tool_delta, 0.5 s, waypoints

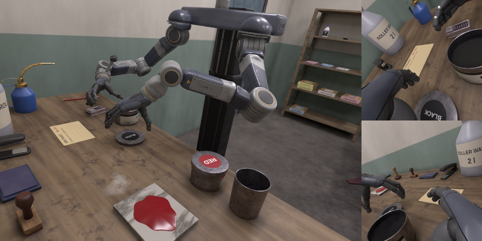R -250 337 864, 69 51 -52, -50 -18 -84, 96, tips 15 -30 112, 21 124 112, 4 125 114, -13 125 110, -29 120 89. L -136 353 681, -5 100 1, 100 5 1, 96, tips 15 19 119, 21 -113 120, 4 -114 121, -13 -114 117, -28 -110 98. Camera 1280, 5 41 91, 99 -11 0

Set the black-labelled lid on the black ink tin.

R499500501t500500500i500501500m500500500r500500501l500500500 L498502539500500499500t500500500m500500500r500500500l499499499
